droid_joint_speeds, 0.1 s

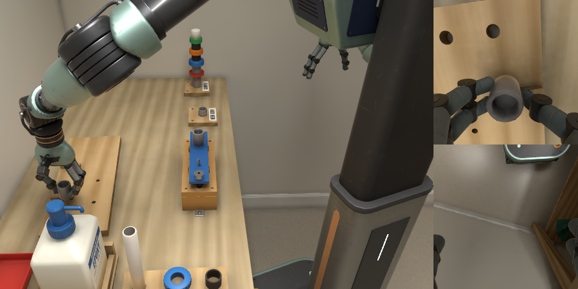R joints -1 -7 115 -7 -114 -93, 395 -211 188, 0 0 -100, 0 100 0, 126, tips 0 -75 146, 12 74 147, -12 74 147. L joints -28 63 70 74 -54 -137, 251 647 73, 0 1 -100, 44 90 0, 24, tips 0 22 145, 12 -19 147, -12 -19 146. Torso joints 872. Base. Camera -568 579 751, 74 -31 -59, -38 -93 1

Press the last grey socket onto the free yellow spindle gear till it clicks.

[0.01, 0.00, -0.01, 0.00, 0.00, 0.00, 0.00, 0.000, 0.000, 0.000, 0.000, 0.000, 0.000, 0.000, 0.000, 0.000, -0.60, 0.51, 0.96, -0.08, 0.26, 1.08, 0.93, 0.000, 0.000, 0.000, 0.000, 0.000, 0.000, 0.000, 0.000, 0.000, 0.000, 0.000, 0.000, 0.00]
